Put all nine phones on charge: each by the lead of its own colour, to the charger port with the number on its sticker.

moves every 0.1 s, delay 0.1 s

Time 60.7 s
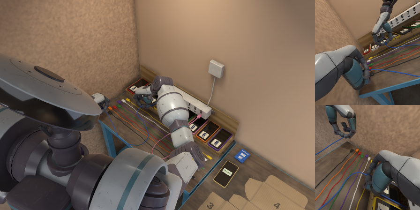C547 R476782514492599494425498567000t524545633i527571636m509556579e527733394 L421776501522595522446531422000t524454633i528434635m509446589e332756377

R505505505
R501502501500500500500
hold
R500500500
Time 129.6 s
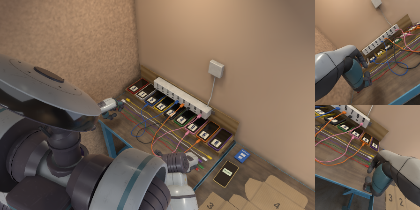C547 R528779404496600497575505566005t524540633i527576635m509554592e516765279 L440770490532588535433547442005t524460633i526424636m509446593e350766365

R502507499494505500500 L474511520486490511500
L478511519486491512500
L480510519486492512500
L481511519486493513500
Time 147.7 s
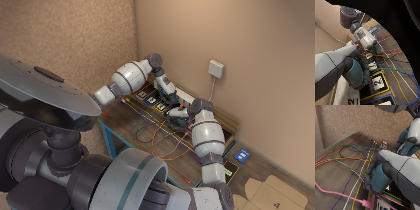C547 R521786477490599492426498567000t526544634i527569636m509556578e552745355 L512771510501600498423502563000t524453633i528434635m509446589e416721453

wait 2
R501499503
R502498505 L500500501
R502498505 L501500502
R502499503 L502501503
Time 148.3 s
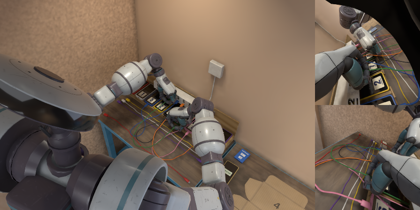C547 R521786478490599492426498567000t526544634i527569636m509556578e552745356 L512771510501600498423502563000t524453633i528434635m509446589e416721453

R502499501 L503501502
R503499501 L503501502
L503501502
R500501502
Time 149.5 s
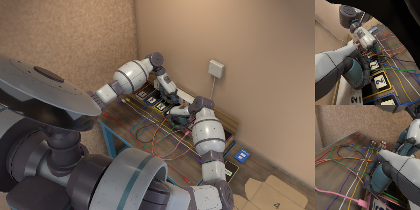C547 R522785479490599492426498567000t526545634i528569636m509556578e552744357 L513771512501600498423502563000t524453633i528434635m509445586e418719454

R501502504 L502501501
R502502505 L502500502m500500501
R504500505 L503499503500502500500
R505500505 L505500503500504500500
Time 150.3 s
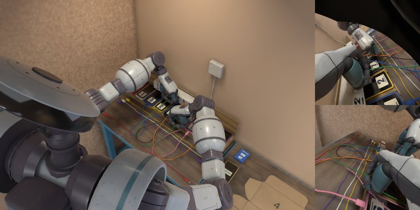C547 R523786480490599492426498567000t526544634i528569636m509556578e552744359 L514770512502600498428503569000t525454633i528435635m509446587e422715455

hold
hold
hold
hold
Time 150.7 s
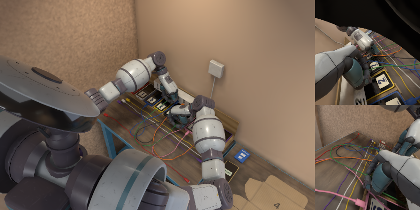C547 R523785480490599492426498567000t526544634i528569636m509556578e552744359 L515770512502600498429503571000t526454633i528435635m509446588e423715455

L506501504
L508501505500501501500m500500501
L509501506500502500500
L510501507500502500500
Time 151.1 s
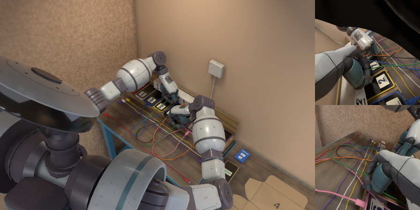C547 R523785480491599492426498567000t526545634i528569636m509556578e552744359 L515770512501600499430502571000t526454633i528435635m509446588e424714455

L509501507
R506501505 L508501505
hold
hold
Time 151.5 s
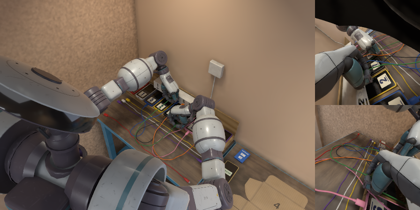C547 R523785480490599492426498567000t526545634i528569636m509556578e552744359 L516770513502600499431502572000t527454633i528434635m509446588e426712456

hold
R502501502t501523487i504479486m500500501 L503500503t497498499i500502499m500500501
R499501500t500512492i502489492m500499506 L500500501t497501499i500497499m499500502
R499501500t499500498i500502498m500498510 L500500500t497505500i499492500m499500503
R499499499t498496499i499507499m500500508 L500499500t498506501i499491500m500500503
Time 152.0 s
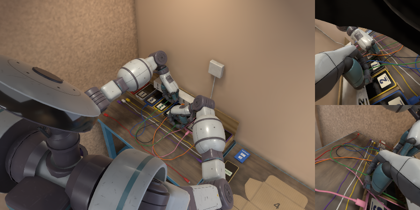C547 R523785480490599492426498567000t526545634i528570636m509555580e552744359 L516770513502600499431502572000t527454633i528433635m509446589e424713456

R498487497t498495500i499507500m500501509 L498488497500500500500t498506501i499493500
R496475494500502499500t498495500m500501509 L494478495501498499500t498505501m500500502
R494471488502509497500t499498500m500500505 L486480493503493496500t499502500i500499500m500500501
R492476481503515496500m500500501e504511470 L479490490505488494500t500499500
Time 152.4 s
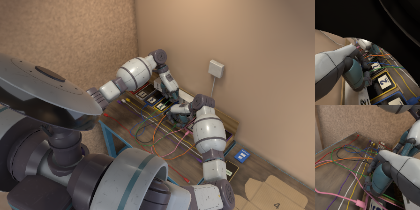C547 R522780479491599493427498568005t524540633i527577636m509555593e553743358 L515766512502600500430502571005t524460633i526424635m509446592e421715456

R491480477503517495500m500500498e501515466 L475498488506485493500
R493480478503518495500t501501500 L476498489506485492500
R494483478503518495500i500499500 L477499490506484492500
R495487478503518496500 L477502489506484492500
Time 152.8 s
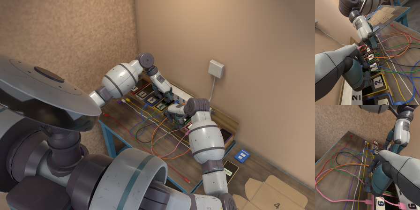C547 R519771471496600499445499583006t524540633i527577636m509555593e554748344 L506763508511599509417504556004t524460633i527424635m509446593e400730449

R497489477503519496500 L476502490507484492500
R499491475502519497500 L475501491506484492500
R500495474501519497500 L474501491505484492500
R502498474501519498500 L473502492505484492500
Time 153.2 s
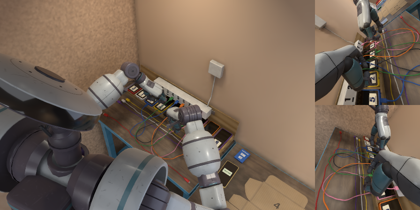C547 R517766461502600504470497595005t524540633i527576636m509555593e552753332 L496763505518596522407509536004t524459633i527424635m509446593e381742437

R503500474501519499500 L472503494504484493500
R504502473500519499500 L470503496502483493500
R506503472500519500500 L468503498501483493500
R506505472500519500500 L466504500500483493500e476516464
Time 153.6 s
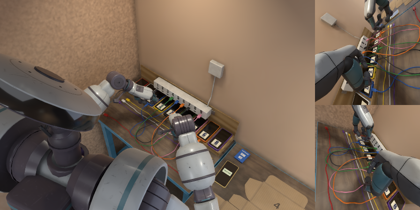C547 R519765450504600506497495600005t524540633i527576636m509555593e546758320 L484764502522592531403519513004t524459633i527424635m509446593e366751423

R506505472499520500500 L465504502498483494500e481514465
R507506473499520500500 L465505504497483494500
R508506474499519500500 L464504505497483494500
R508509473498519500500 L463506504496483494500
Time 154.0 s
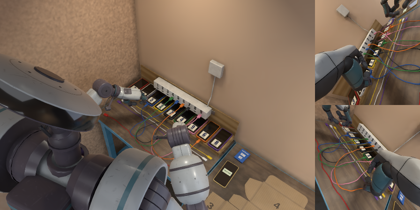C547 R521767438504600506526494596005t524540633i527576636m509555593e538762308 L469765503523591534405528488004t524459633i527424635m509446593e357756409

R509510474498519500500 L463504505496483494500
R510511475497519501500 L463504505496483494500e495511467
R513514477495519501500 L464506506496482495500
R515517478494519502500 L465507507495482497500
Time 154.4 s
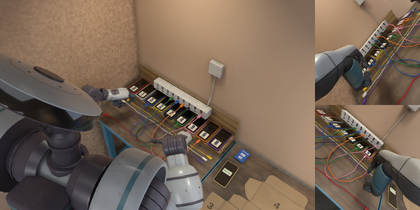C547 R525770427503600503552496585005t524540633i527576636m509555593e529765299 L453767505523591534414535463004t524459633i527424635m509446593e351760395

R516520480493518502500 L468508509493483500500
R517520482492517502500 L471510511490485502500
R515519486492514502500 L475512512489486505500
R511515490494511502500 L479513514488487507500
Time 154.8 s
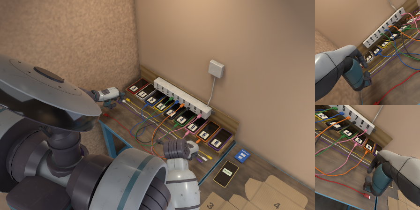C547 R532777418499600495573504568005t524540633i527576636m509555593e521767296 L438770508517594529427532439004t524459633i527424635m509446593e353763388

R506509494496506501500 L483513514487489508500e515499520
L485514514486490509500
L486513514486490510500
L486512513487491510500
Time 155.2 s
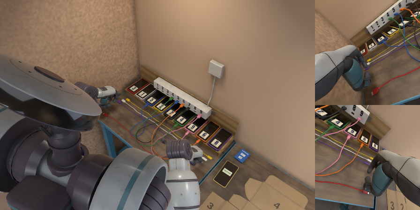C547 R535781415496599490580509560005t524540633i527576636m509555593e519768297 L430777513504599512436511424004t524459633i527424635m509446593e358762396

L488510511489493508500
L491508509492495506500
L496504505496497503500
hold
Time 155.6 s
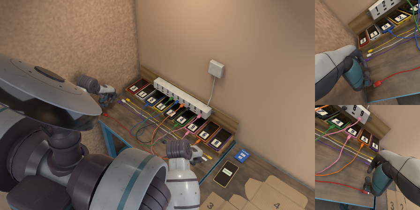C547 R535781415496599490580509560005t524540633i527576636m509555593e519768297 L424781518492600495445491417004t524459633i527424635m509446593e362759406

hold
hold
hold
hold
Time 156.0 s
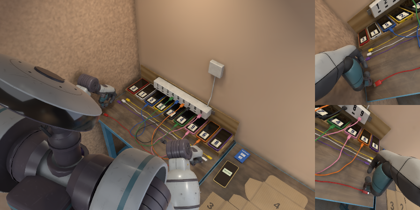C547 R535781415496599490579509560005t524540633i527576636m509555593e519768297 L424782518491599494446490417004t524459633i527424635m509446593e362759406

R498486499t500499500i500501500
R497474498500498500500
R498473503500491500500
R501481508499485500500
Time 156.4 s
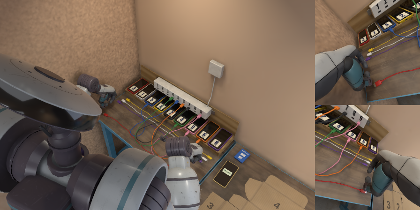C547 R534774414497599490578509562006t524540633i527577636m509555593e520768299 L424782518491599494446490417004t524459633i527424635m509446593e362759406

R504487512498482501500
R505492514498481501500
R505495515499481501500 L500500500
R504496514499482501500
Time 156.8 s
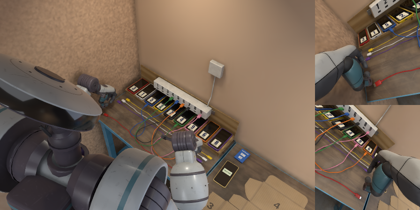C547 R536769419500599486559511580006t524539633i527577636m509555593e529766303 L424782518491599494446490417004t524459633i527424635m509446593e362759406

R505496514500482501500
R505497514500481501500
R505498514500481501500
R505498514500482501500
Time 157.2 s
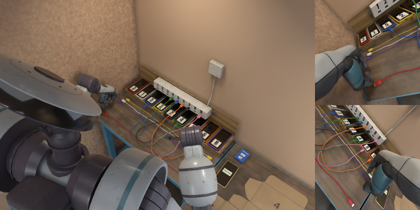C547 R538768425504599485535513593006t524539633i527577636m509555593e539762306 L424782518491599494446490417004t524459633i527424635m509446593e362759406

R505498514500482501500
R505499514501482502500
R505500513501482503500
R505501513502482503500
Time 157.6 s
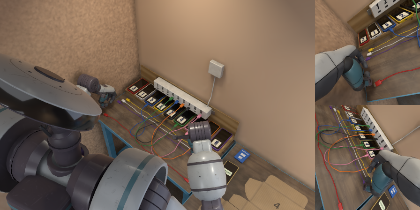C547 R540767431506599486509514599006t524539633i527577636m509555593e547758310 L424782518491599494446490417004t524459633i527424635m509446593e362759406

R505502513502481503500
R505503513503482504500
R505504513503482504500
R505505513503482505500
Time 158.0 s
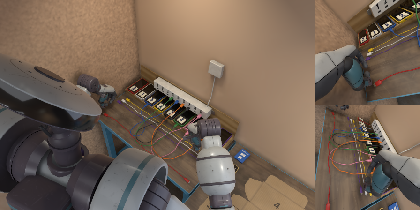C547 R542768437505599490481511598006t524539633i527577636m509555593e554753312 L424782518491599494446490417004t524459633i527424635m509446593e362759406

R505505513504483505500
R505507512504483506500
R505507512504483506500
R506508513504483506500
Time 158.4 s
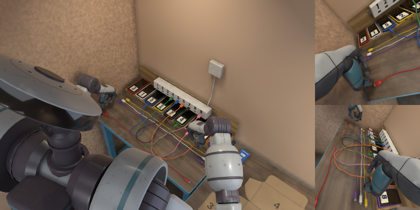C547 R544771442500600495456505589006t524539633i527577636m509555593e558750315 L424782518491599494446490417004t524459633i527424635m509446593e362759406

R506511513504484505500
R506514513504485505500
R506519511502490503500
R506521508501495502500
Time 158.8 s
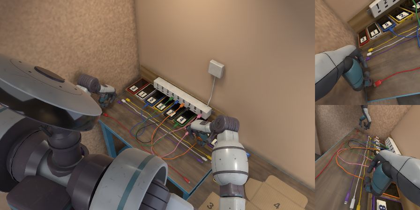C547 R546776448494600499436497577006t524539633i527577636m509555593e560748321 L424782518491599494446490417004t524459633i527424635m509446593e362759406

R503515504
hold
hold
hold
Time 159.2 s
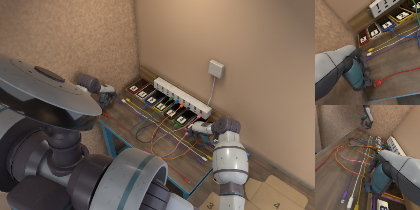C547 R547781449493600499434496575006t524539633i527577636m509555593e560749323 L424782518491599494446490417004t524459633i527424635m509446593e362759406

hold
hold
hold
R500505500
R500511500
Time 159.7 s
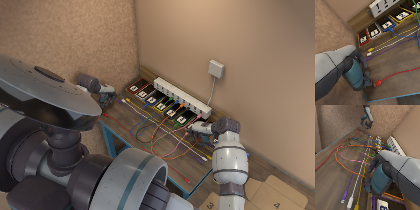C547 R547781449493600499434496575006t524539633i527577636m509555593e560749323 L424782518491599494446490417004t524459633i527424635m509446593e362759406

R500514500
R500512501
R500508500
hold
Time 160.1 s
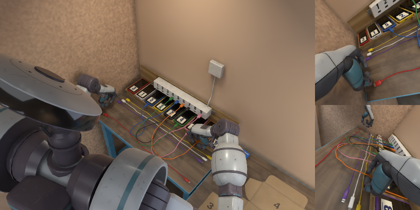C547 R547786450493600499434496575006t524539633i527577636m509555593e558750323 L424782518491599494446490417004t524459633i527424635m509446593e362759406

hold
hold
Rt500504500i500496500
Rt500505500i500495500
Ri501495500
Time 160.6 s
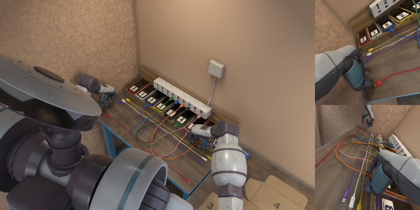C547 R547787449493600499434496575003t524541633i527575636m509555593e558750323 L424782518491599494446490417004t524459633i527424635m509446593e362759406

Rt500503500i501495500
Rt500503500i501495500
Rt500503500i500495500
Rt500503500i500495499
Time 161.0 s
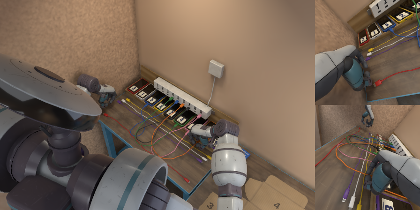C547 R547787449493600499434496575000t524546633i528569636m509555593e558750323 L424782518491599494446490417004t524459633i527424635m509446593e362759406

Rt500504500i501495499
Rt500502499i501496498
Rt500503498i501496498m500500498
Rt500504498i500495498m500500497
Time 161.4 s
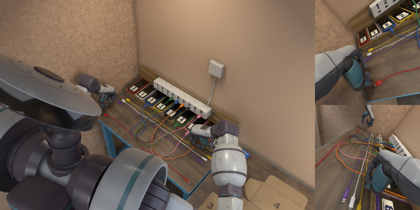C547 R547787449493600499434496575000t524547634i528566636m509555593e558750323 L424782518491599494446490417004t524459633i527424635m509446593e362759406

Rm500500497
hold
Rm500499498
R501500501i501496497
R504500503m500500499
